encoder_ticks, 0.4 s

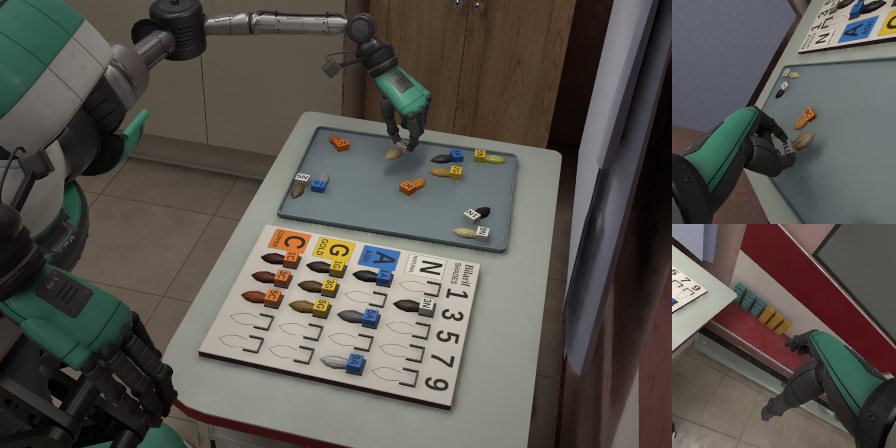R joints 139 82 -71 113 -84 104 -148, 420 -350 329, 0 0 -100, 100 0 0, 96, tips 15 -12 123, 21 106 124, 4 106 125, -13 107 122, -28 104 102. L joints 137 90 -118 82 110 -59 -45, 536 541 62, 8 9 -99, -87 50 -3, 8, tips 15 -31 124, 15 -64 125, 7 -44 66, -9 -40 59, -21 -39 53. Torso joints 137. Base. Camera 752 -830 950, -19 76 -62, 97 26 2
3634,2985,1237,3338,1090,3235,361,96,15,-12,123,21,106,124,4,106,125,-13,107,122,-28,104,102,3603,3073,701,2983,3304,1378,1532,8,15,-31,124,15,-64,125,7,-44,66,-9,-40,59,-21,-39,53,137,0,0,2048

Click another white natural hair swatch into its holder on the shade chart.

3632,2987,1235,3340,1090,3232,361,96,15,-12,123,21,106,124,4,106,125,-13,107,122,-28,104,102,3569,2959,694,3070,3351,1400,1527,0,18,-52,117,19,-42,117,7,-45,63,-10,-41,57,-21,-40,52,138,0,0,2048
